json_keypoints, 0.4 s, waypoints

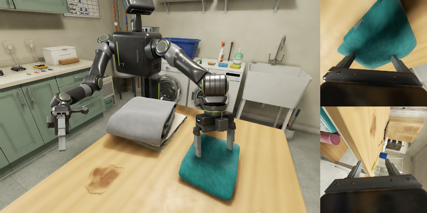R 746 168 64, 56 77 -30, -1 37 93, 69. L 530 642 70, 20 20 -96, -71 71 0, 108. Camera 962 664 427, -78 -41 -46, -47 88 2
{"right": {"points": [678.2, 75.1, 100.0, 746.1, 151.2, 22.6, 745.3, 184.0, 105.4]}, "left": {"points": [506.1, 617.0, 184.6, 484.9, 687.0, 69.8, 575.4, 596.1, 69.4]}}

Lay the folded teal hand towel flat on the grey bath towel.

{"right": {"points": [679.8, 75.1, 98.8, 747.5, 151.2, 21.2, 746.8, 184.1, 104.0]}, "left": {"points": [576.8, 592.0, 175.4, 554.9, 661.6, 60.2, 646.2, 569.6, 60.2]}}
